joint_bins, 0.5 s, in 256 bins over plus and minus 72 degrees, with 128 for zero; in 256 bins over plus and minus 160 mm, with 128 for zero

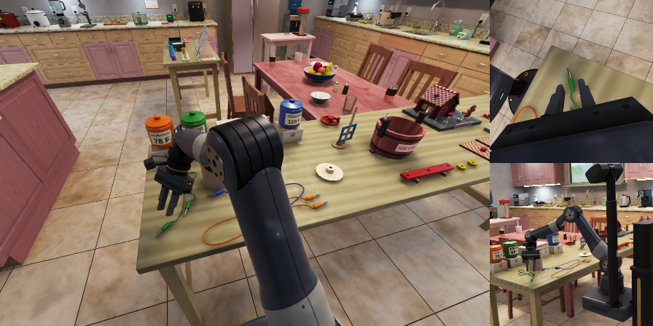R joints -19 42 68 32 86 -121, 474 267 70, -39 43 -81, 74 67 0, 29. Torso joints 393. Base. Head -14 40. Camera 24 133 588, 74 -19 -64, -24 -97 0

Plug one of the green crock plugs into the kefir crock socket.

127 130 134 129 120 124 66 128 128 128 128 128 128
